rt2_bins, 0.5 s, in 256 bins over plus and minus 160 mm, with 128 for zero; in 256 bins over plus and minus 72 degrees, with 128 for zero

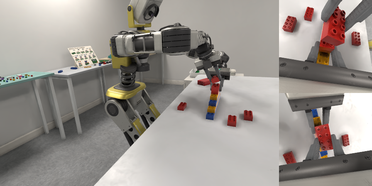R 429 7 155, 36 24 -90, 93 -5 36, 31. L 436 41 92, -5 -76 -64, -100 6 0, 31. Base. Camera 476 -887 373, -45 84 -31, 89 45 -7

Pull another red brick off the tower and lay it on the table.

0 147 118 129 128 135 128 206 128 128 128 128 128 128 205 128 128 128
